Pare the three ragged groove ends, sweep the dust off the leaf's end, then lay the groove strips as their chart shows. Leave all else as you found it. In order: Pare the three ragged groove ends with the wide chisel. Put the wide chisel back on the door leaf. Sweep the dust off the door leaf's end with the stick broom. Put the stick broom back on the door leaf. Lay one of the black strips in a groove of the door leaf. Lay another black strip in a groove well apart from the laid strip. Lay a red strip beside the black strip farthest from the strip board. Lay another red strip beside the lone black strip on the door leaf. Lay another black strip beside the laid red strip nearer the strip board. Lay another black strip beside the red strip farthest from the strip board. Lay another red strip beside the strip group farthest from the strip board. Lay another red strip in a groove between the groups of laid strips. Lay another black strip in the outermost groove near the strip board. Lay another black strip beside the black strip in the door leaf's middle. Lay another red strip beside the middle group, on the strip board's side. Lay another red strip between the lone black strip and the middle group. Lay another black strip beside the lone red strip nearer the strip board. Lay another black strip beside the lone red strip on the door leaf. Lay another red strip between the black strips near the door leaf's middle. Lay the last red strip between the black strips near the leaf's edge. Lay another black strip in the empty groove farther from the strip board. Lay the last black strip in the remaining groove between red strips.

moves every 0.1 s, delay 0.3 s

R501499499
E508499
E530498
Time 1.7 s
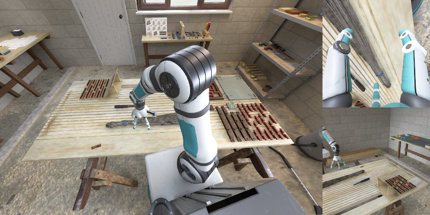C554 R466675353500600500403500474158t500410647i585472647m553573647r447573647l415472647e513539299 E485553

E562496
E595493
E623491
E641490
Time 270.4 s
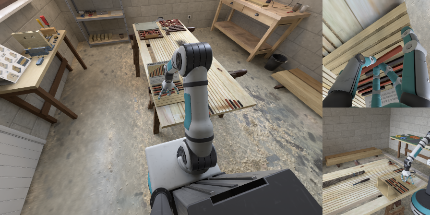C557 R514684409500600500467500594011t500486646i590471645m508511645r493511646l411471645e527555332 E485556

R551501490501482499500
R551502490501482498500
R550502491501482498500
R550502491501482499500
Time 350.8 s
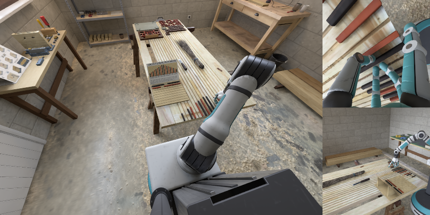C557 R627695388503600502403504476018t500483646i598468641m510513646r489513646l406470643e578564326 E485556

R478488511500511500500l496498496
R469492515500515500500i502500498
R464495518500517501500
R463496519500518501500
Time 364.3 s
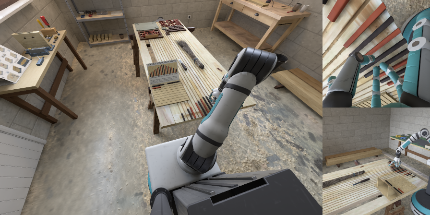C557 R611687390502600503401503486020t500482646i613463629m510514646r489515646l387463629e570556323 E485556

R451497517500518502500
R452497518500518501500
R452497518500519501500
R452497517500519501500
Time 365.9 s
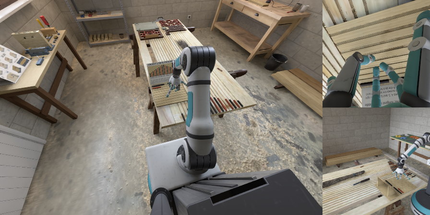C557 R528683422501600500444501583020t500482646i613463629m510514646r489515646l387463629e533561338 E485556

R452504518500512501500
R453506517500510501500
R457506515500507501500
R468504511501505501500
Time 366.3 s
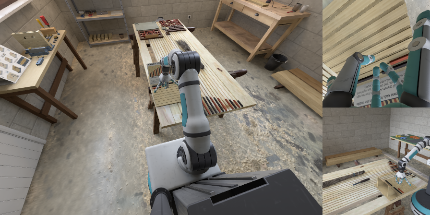C557 R506683430501600500465501594020t500482646i613463629m510514646r489515646l387463629e524568343 E485556

R481503507501503501500
R492501503
hold
hold
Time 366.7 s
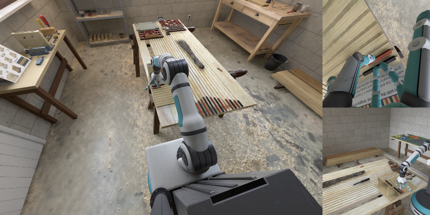C557 R490686436500600500475500597020t500482646i613463629m510514646r489515646l387463629e516579347 E485556

hold
R501499500500501500500
hold
R502503499
R502508498
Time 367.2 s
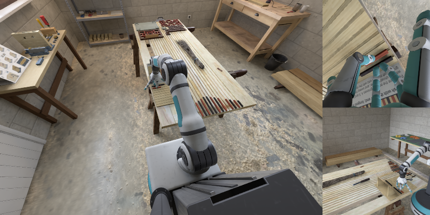C557 R488687437500600500475500597020t500482646i613463629m510514646r489515646l387463629e514581348 E485556

R502512498
R501513498
R501510499
R501505499
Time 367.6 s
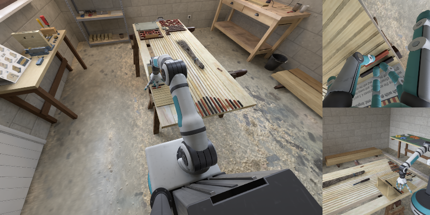C557 R489688437500600500476500597020t500482646i613463629m510514646r489515646l387463629e514582348 E485556

R501502499m501501501r500501501
Rm501502501
Rt500501500m500501501
Rt500504500m498498501r502499501
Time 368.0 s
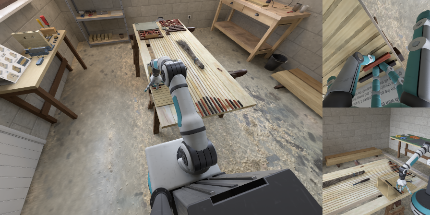C557 R489693437500600500476500597018t500482646i613463629m510513646r489513646l387463629e514583349 E485556

Rt500504500r503498501
R501501499t500505501m497497501r503498501
R501501499t500502499m499499499r501500499
Rt500505497i498501502m497497497r503497497l503501503
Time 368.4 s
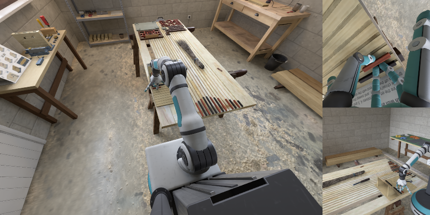C557 R489693437500600500476500597016t500483646i613463629m510512646r490512646l387463629e514584349 E485556

Rt500508494i495502505m495494495r504494495l506502505
Rt500509494i493502506m495494495l506502505
Rt500509495i493502506m496493496r504494496l506502505
Ri494502505r503494497l506502505
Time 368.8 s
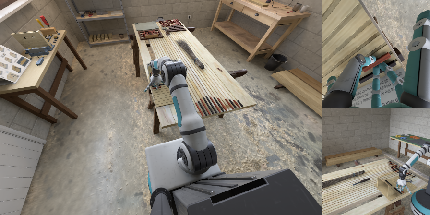C557 R489693437500600500476500597013t500485647i612464630m508511646r492511646l388463630e514584349 E485556

Ri494502505l506502505
Rl506502504
Rl505502504
hold
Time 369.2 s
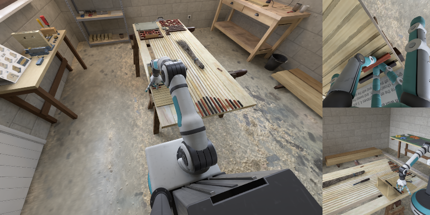C557 R489693437500600500476500597011t500486646i606466636m507511645r492511645l394466635e514584349 E485556

R501498499i499500501m497493496l503501502
R501496499l500500499
R502490499
R503484497500499500500m498493496r502493496
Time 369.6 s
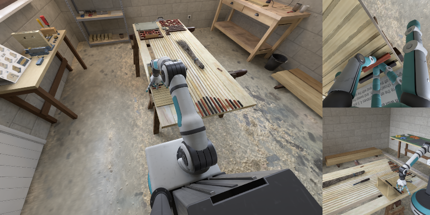C557 R489693437500600500476500597011t500486646i601467639m507511646r492511645l401468641e514584349 E485556

R508481490501496500500
R516483481500493500500
R525485471500488499500
R532489464501485499500
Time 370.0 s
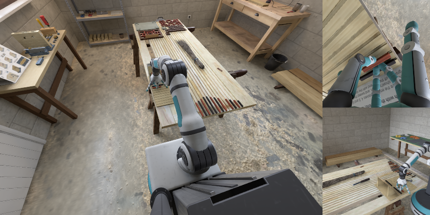C557 R489690436500600500475500597011t500486646i599468641m507510646r492511646l405469643e515581348 E485556

R533493461501483499500
R532496462500482499500
R529499465500482499500
R527500468500482499500
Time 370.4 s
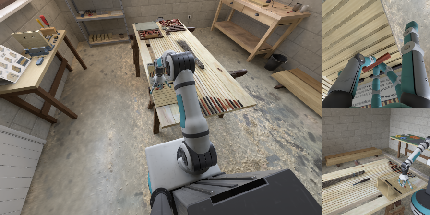C557 R499684425501600501460499591011t500486646i598468641m508510645r492510645l405469643e519566340 E485556

R526501470500481499500
R525502471500481499500m499492497r501493497
R525502470501482499500
R525502470501482499500
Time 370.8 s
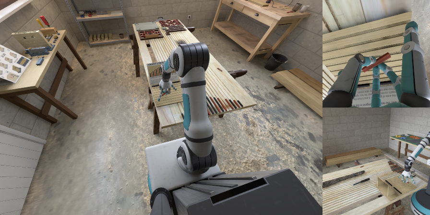C557 R511683410502600502436499577011t500486646i598468641m508510645r492510645l405469643e525555331 E485556

R525502470501481498500
R525502471500481498500
R525502470500482499500
R525502470501482499500
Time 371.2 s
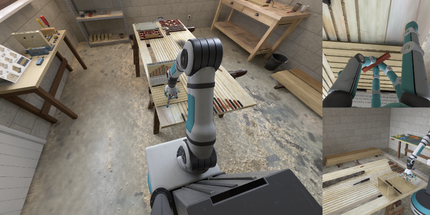C557 R522684397502600504417499556011t500486646i598468641m508510646r492510645l405469643e530548324 E485556

R525502470501481499500
R525502470500481499500
R525502470500481499500
R524502470501481498500
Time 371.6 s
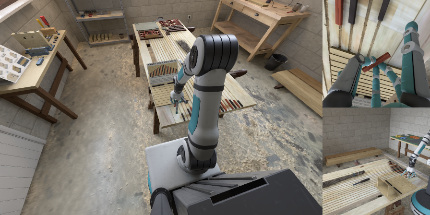C557 R532686384502600506405500530011t500486646i598468641m508510646r492510645l405469643e534543317 E485556

R524502471501482498500
R524503471501482499500
R521506475500485499500
R516508481500488499500
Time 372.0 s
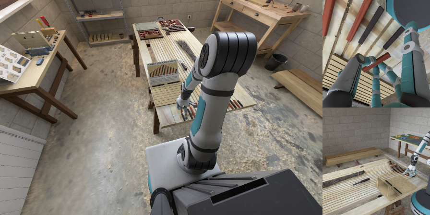C557 R541687373502600507400501505011t500486646i598468641m508510646r492510645l405469643e538539310 E485556

R509508489500493499500
R504507495
Rm499492496r500493497
R501501500500500500500
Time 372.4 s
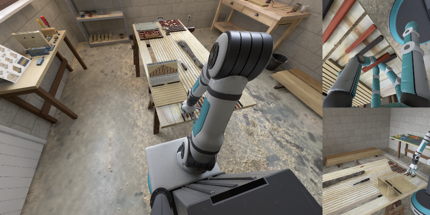C557 R551689362501600509402503481011t500486646i598468641m508510646r492510645l405469643e542538307 E485556

hold
hold
hold
hold
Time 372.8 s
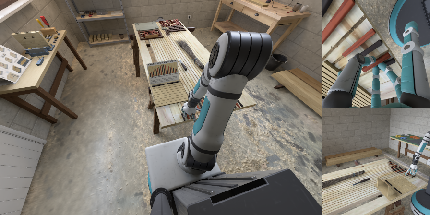C557 R552692360501600509403503477011t500486646i598468641m508510646r492510645l405469643e543539308 E485556

hold
R501500499
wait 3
R499503500
R498506500500499500500
R499507500
R501505500
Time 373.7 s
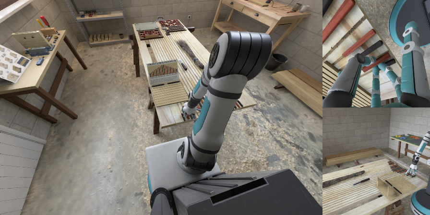C557 R552692360501600509403503477011t500486646i598468641m508510646r492510645l405469643e543539308 E485556

R503503500
R504502500
R501501499
R498501498
